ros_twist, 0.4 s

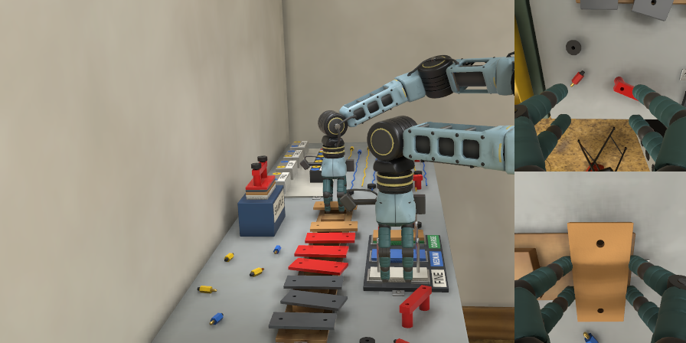R 556 -337 31, 0 0 -100, 1 -100 0, 50, tips 19 -33 130, 19 34 131, -19 33 131, -19 -33 131. L 385 363 133, 0 0 -100, 1 -100 0, 65, tips 19 40 131, 19 -41 131, -19 -41 131, -19 40 131. Base. Camera 366 1543 596, 20 -95 -24, -98 -19 -6

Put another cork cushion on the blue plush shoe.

right_twist: {linear: {x: -0.004, y: 0.011, z: 0.074}, angular: {x: 0.00, y: 0.00, z: 0.00}}
right_gripper: {position: 0.036}
right_thumb: {thumb_x: 0.000, thumb_y: 0.000, thumb_z: 0.000}
right_index: {index_x: 0.000, index_y: 0.000, index_z: 0.000}
right_middle: {middle_x: 0.000, middle_y: 0.000, middle_z: 0.000}
right_ring: {ring_x: 0.000, ring_y: 0.000, ring_z: 0.000}
left_twist: {linear: {x: 0.000, y: 0.000, z: 0.000}, angular: {x: 0.00, y: 0.00, z: 0.00}}
left_gripper: {position: 0.065}
left_thumb: {thumb_x: 0.000, thumb_y: 0.000, thumb_z: 0.000}
left_index: {index_x: 0.000, index_y: 0.000, index_z: 0.000}
left_middle: {middle_x: 0.000, middle_y: 0.000, middle_z: 0.000}
left_ring: {ring_x: 0.000, ring_y: 0.000, ring_z: 0.000}
cmd_vel: {linear: {x: 0.000, y: 0.000}, angular: {z: 0.000}}
